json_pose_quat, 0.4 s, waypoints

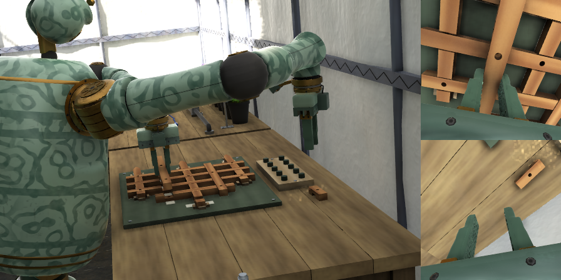R 521 -425 155, 0 0 -100, 88 48 0, 37. L 401 16 53, 1 1 -100, 85 -52 1, 21. Base. Camera -568 -1386 515, 62 75 -23, 75 -65 -10
{"right": {"position": [0.521, -0.425, 0.155], "rotation": [0.000, 0.511, 0.860, 0.001], "gripper": 0.037}, "left": {"position": [0.401, 0.016, 0.053], "rotation": [0.000, -0.872, -0.489, -0.008], "gripper": 0.021}, "base": [0.000, 0.000, 0.000]}

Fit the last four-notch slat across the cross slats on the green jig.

{"left": {"position": [0.399, 0.008, 0.036], "rotation": [-0.001, -0.875, -0.485, 0.001], "gripper": 0.000}}
